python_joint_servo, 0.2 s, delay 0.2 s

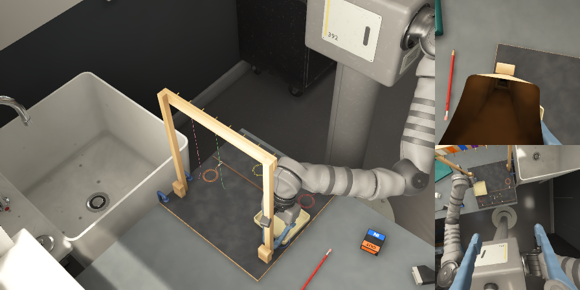R joints 151 31 -95 94 -92 144 -166, 316 -125 1396, 0 0 -100, 0 -100 0, 124. L joints 42 20 -44 91 71 -119 83, 607 136 809, 28 1 -96, 2 -100 0, 13. Camera 1148 590 2097, -41 -49 -77, -69 72 -8
right.servo_j([2.628, 0.549, -1.652, 1.639, -1.599, 2.520, -2.893])
right.gripper.move(0.124)
left.servo_j([0.728, 0.342, -0.774, 1.582, 1.247, -2.076, 1.452])
left.gripper.move(0.013)

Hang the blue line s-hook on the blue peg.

left.servo_j([0.721, 0.343, -0.777, 1.581, 1.235, -2.062, 1.445])
